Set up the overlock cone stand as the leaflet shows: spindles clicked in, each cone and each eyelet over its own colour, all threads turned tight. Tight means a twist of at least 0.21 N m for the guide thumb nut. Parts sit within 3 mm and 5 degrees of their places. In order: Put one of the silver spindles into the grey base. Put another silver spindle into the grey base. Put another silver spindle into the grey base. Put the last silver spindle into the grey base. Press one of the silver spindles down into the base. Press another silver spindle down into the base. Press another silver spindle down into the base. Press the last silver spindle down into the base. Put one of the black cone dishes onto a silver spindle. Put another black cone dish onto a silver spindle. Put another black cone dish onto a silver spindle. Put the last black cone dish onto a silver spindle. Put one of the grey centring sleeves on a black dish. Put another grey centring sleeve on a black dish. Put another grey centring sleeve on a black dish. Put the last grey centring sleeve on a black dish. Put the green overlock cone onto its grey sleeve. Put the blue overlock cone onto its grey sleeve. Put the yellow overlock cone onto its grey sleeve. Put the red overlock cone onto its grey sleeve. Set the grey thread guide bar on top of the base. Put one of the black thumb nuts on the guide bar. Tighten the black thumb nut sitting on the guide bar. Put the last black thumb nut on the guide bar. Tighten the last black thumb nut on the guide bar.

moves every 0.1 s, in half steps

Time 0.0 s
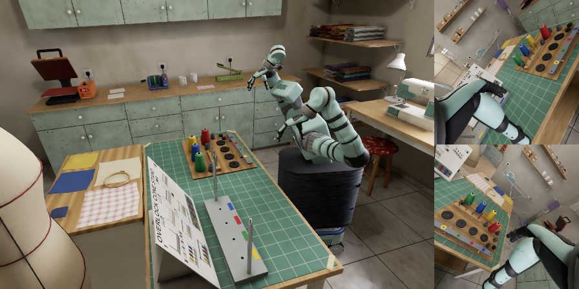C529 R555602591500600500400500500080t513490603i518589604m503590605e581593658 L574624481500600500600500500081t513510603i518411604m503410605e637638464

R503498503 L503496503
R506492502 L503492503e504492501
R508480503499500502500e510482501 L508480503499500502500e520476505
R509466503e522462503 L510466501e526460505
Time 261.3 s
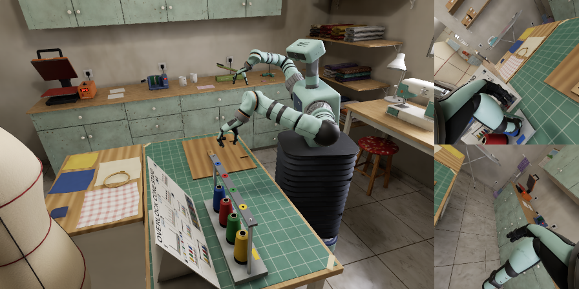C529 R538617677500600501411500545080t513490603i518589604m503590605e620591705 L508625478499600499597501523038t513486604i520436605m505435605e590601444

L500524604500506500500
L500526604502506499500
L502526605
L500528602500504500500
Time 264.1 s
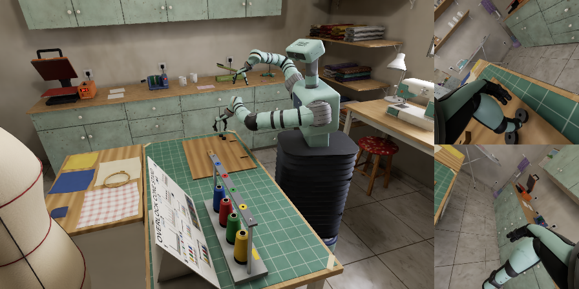C529 R538617677500600500411500545080t513490603i518589604m503590605e620591705 L501672611500600499600501503038t513486604i520436605m505435605e544629539

hold
hold
hold
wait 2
L502496494
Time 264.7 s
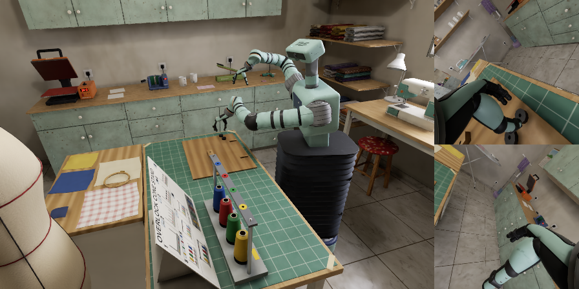C529 R538617677500600500411500545080t513490603i518589604m503590605e620591705 L501672612499600500600501503038t513486604i520436605m505435605e544629539

hold
L502498494
hold
hold
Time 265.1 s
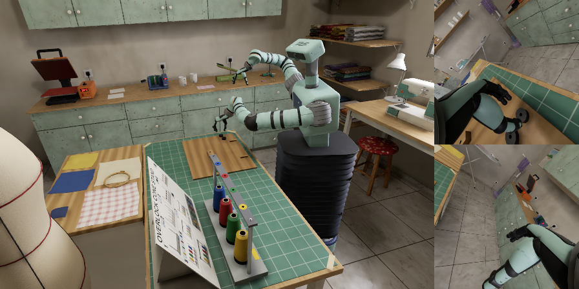C529 R538617677500600500411500545080t513490603i518589604m503590605e620591705 L500673611499600500600501503038t513486604i520436605m505435605e543629539

L502496499
L502502499
L505514497
L506526495
L504532495502500499500
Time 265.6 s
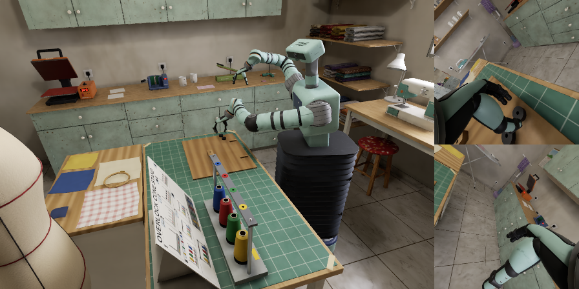C529 R538617677500600500411500545080t513490603i518589604m503590605e620591705 L501675611499600500600501503038t513486604i520436605m505435605e544631539

L504530495
L503522497500500500500
L503512497
hold
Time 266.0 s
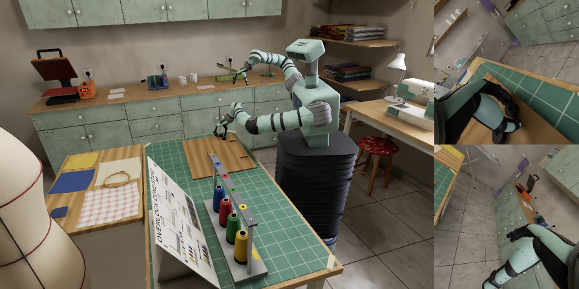C529 R538617677500600500411500545080t513490603i518589604m503590605e620591705 L501682611500600500600500503038t513486604i520436605m505435605e545634538

hold
Lt500497500i500502500m500502500
Lt500494500i500508500m500508500
Li500510500m500510500
Lt500495500i500505500m500505500
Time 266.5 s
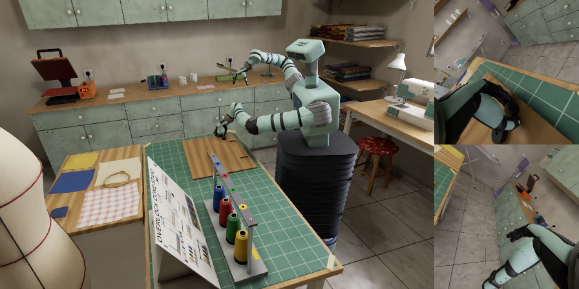C529 R538617677500600500411500545080t513490603i518589604m503590605e620591705 L501682610500600500600500503027t513482604i520442605m505442605e545634538

Lt500496500i500504500m500504500
Lt500496500
Lt500499500i500501500m500501500
Lt500495499i499503499m500502499
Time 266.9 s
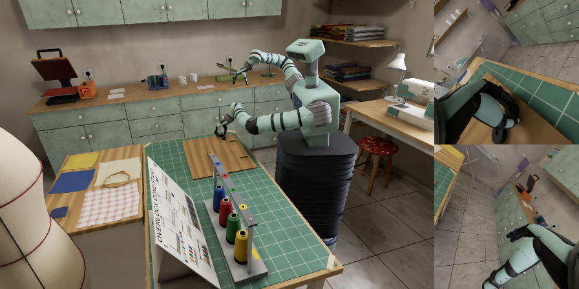C529 R538617677500600500411500545080t513490603i518589604m503590605e620591705 L501682610500600500600500503023t513480605i520444606m505445605e545634538

Lt501491497i499505498m500504498
Lt501490497
Lt501489498i499506499m500505499
Li499507499
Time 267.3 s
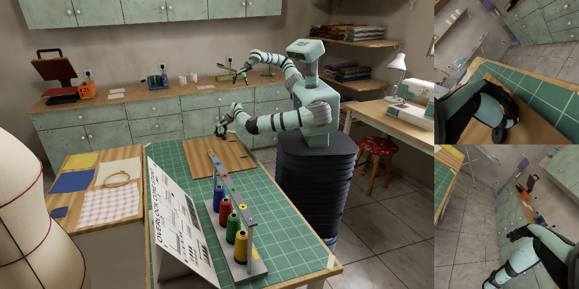C529 R538617677500600500411500545080t513490603i518589604m503590605e620591705 L501682610500600500600500503020t513478604i520445605m505446605e545634538

hold
hold
hold
L498478491500498500500t501491498i499505499
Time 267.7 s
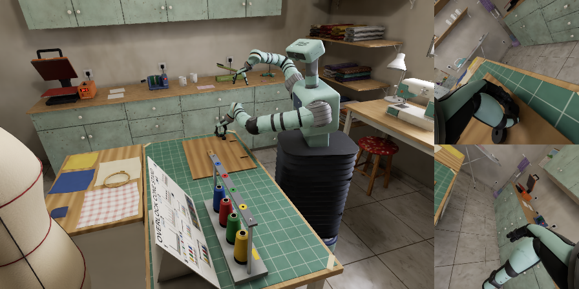C529 R538617677500600500411500545080t513490603i518589604m503590605e620591705 L501682610500600500600500503020t513478605i520445606m505446605e545634538

L496460480500496500500t501492498m500503499
L489448453500490500500t500493498i500504499
L482444428500484500500t500494499m500502499
L476446413500480500500e481474440
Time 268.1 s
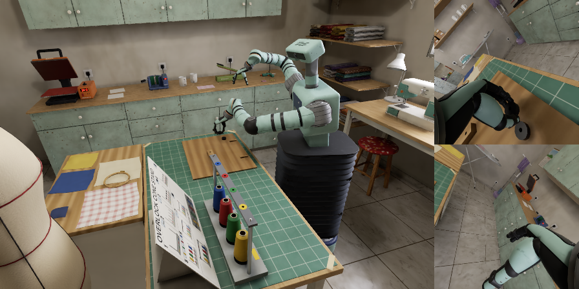C529 R538617677500600500411500545080t513490603i518589604m503590605e620591705 L498672601500600500599500511021t513479605i520445606m506446605e542631530

L474450406500478500500
L473450404500476500500t501493498
L473454404498474499500
L473456404498472499500
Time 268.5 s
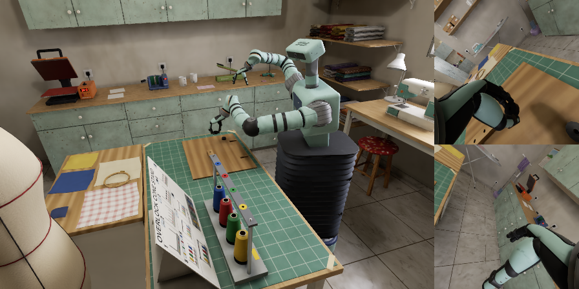C529 R538617677500600500411500545080t513490603i518589604m503590605e620591705 L493662581500600501596500528021t513479604i521445606m506446605e539625516

L473456402498472499500t501491498i499505498m500503499
L476454401500472500500t502490497i499506498m500504498
L478456401500470500500t502489497
L482458401498468499500i499507498m499505498
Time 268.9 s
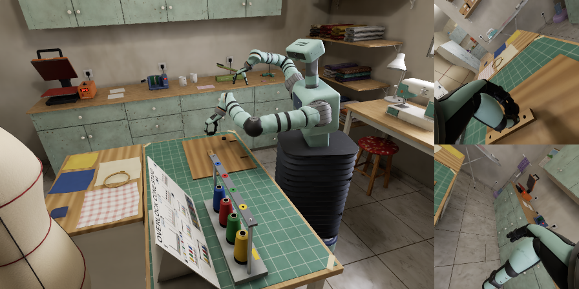C529 R538617677500600500411500545080t513490603i518589604m503590605e620591705 L487653559499600501588500548020t513478604i520445605m506446605e539618502

L484456399498468499500t501489498
L488456400500470500500
L490456401500470500500
L493456400498468499500
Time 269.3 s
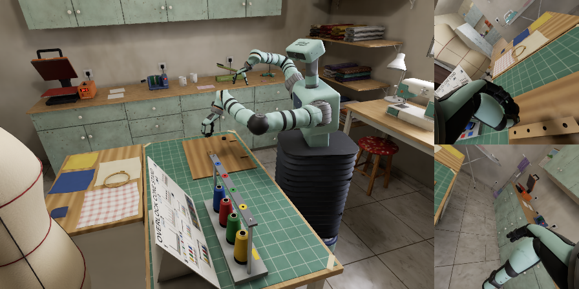C529 R538617677500600500411500545080t513490603i518589604m503590605e620591705 L484644537499600500574500567020t513478604i521445605m505447605e542610490

L497458399498468499500
L499456399500468500500e523450457
L503456401500470500500e530442457
L507456400500470500500
